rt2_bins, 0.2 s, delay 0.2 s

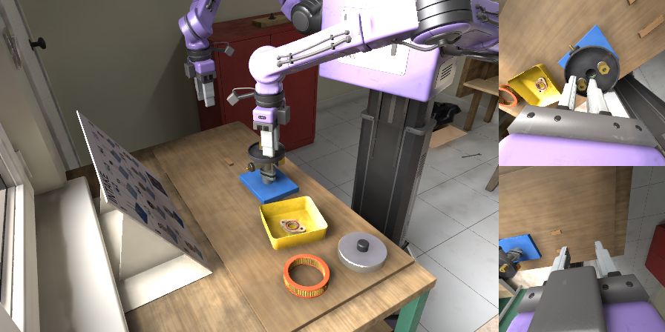R 419 -366 194, 0 0 -100, -27 -96 0, 50. L 450 -70 147, 0 0 -100, -93 -38 0, 23. Base. Camera 1010 465 606, -56 -62 -55, -71 70 -6

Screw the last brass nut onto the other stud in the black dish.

0 128 128 128 128 128 128 121 128 128 128 128 128 217 192 128 128 128
